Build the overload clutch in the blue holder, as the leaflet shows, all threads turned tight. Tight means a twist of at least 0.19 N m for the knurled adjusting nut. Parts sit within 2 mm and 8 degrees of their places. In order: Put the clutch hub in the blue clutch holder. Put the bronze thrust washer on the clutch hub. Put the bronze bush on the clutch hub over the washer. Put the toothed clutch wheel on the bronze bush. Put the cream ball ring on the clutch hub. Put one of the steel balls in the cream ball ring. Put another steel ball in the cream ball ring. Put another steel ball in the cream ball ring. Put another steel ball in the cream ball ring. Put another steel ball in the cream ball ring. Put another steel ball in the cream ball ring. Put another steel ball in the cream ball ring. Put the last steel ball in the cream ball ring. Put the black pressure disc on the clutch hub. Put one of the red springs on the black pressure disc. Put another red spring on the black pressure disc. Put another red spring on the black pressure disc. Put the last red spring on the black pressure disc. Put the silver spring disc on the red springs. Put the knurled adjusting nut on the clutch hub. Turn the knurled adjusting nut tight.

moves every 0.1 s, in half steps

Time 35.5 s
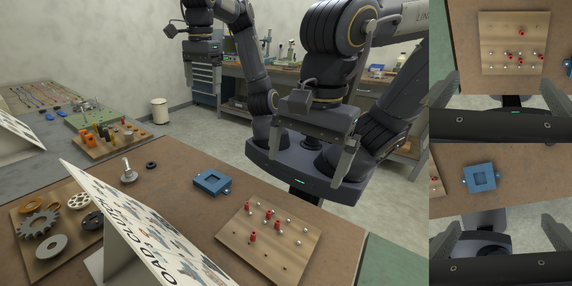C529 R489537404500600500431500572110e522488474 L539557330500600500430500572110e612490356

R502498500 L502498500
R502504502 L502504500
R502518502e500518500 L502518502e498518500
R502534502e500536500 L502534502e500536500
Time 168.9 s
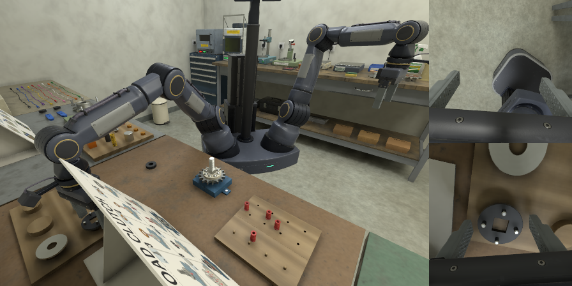C529 R417607344501600500409501540077e462531406 L653561435500600500421500439110e615508503

hold
hold
hold
R501494504
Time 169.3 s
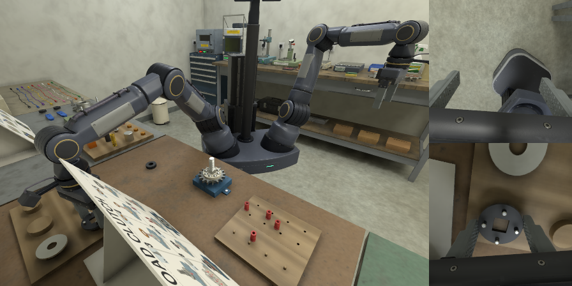C529 R417608344501600500409501540060e462531406 L653561435500600500421500439110e615508503

R503478515500500500493
R504460531500500500504
R507462565
R511474592
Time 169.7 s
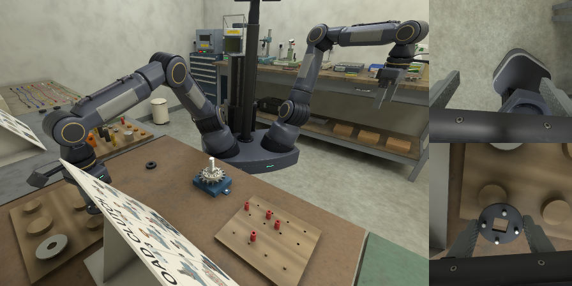C529 R418601354501600500409501540060e463524413 L653561435500600500421500439110e615508503

R513480605
R513482605
R513484605
R512484607
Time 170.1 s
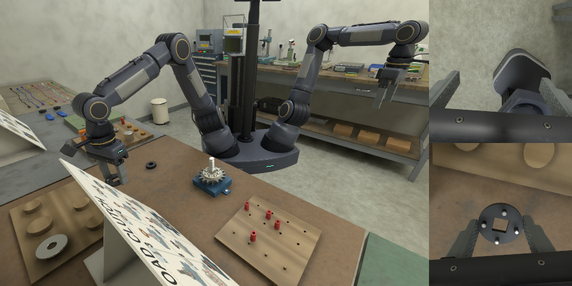C529 R421598377501600500408501540060e465512433 L653561435500600500421500439110e615508503

R514482607
R518482606
R528480600
R542478593
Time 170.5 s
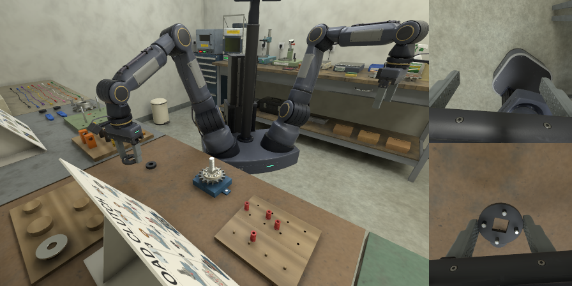C529 R427594400501600500409501540060e463506459 L653561435500600500421500439110e615508503

R563476577
R581474554
R593474524502500500500e485520570
R599476496
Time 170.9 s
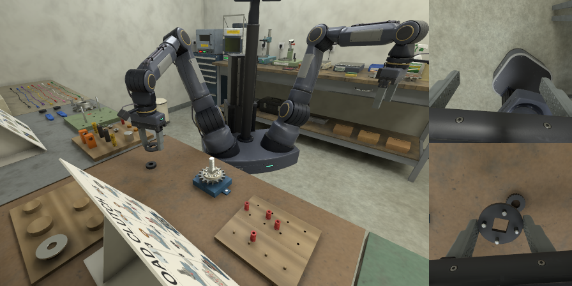C529 R445589409500600500408500540060e460510482 L653561435500600500421500439110e615508503

R601480475500500500500
R600482462
R599482456
R596482453
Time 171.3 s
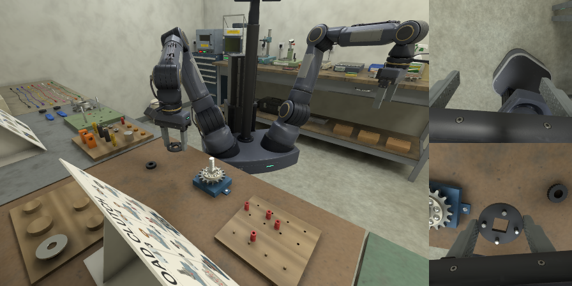C529 R466586401500600500408500540060e459509478 L653561435500600500421500439110e615509503

R594484452
R596484453
R593484454
R587488457
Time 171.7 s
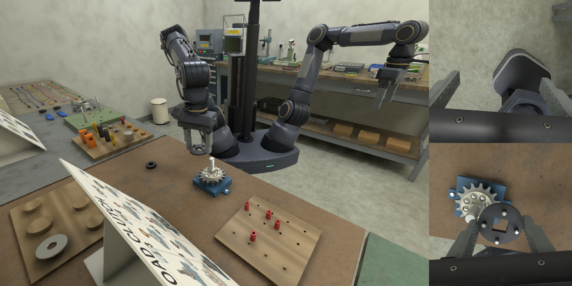C529 R487583390500600500408500540060e461507464 L653561435500600500421500439110e615509503

R566504469
R541518482
R518514492
hold
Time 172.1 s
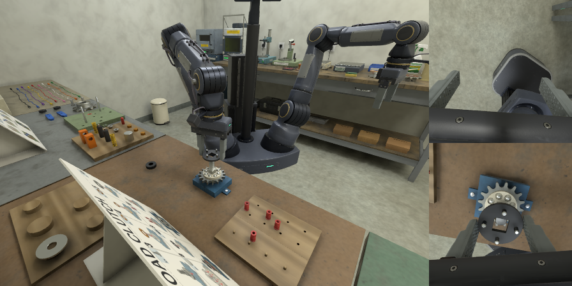C529 R495585386500600500408500540060e464506455 L653561435500600500421500439110e615509503

hold
hold
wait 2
R498500502
R498502502
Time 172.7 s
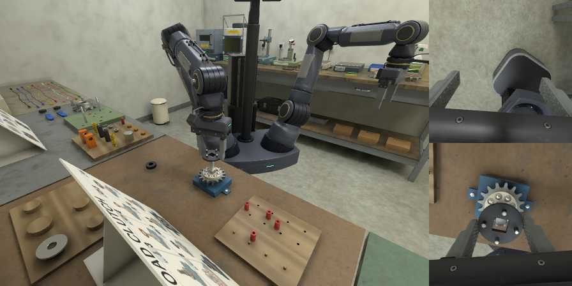C529 R495585386500600500408500540060e464506456 L653561435500600500421500439110e615509503

R498504502
R500506502
R500510502
R500514502
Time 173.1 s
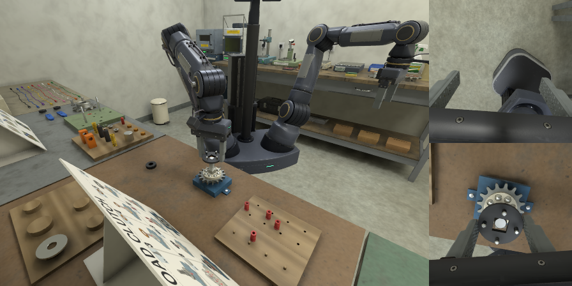C529 R495588386500600500408500540060e464506455 L653561435500600500421500439110e615509503

R500522502
R500528500
R498530502
R498530502
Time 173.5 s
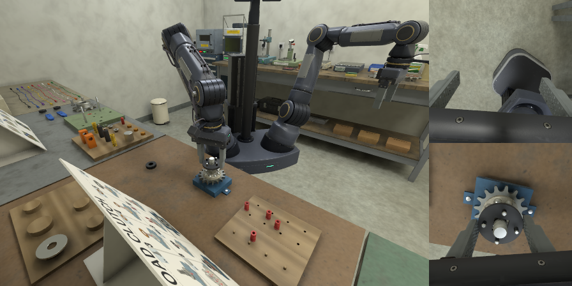C529 R495594386500600500408500540060e465506453 L653561435500600500421500439110e615509503

R500522502500500500500
R500516502
R500514502
R500512502
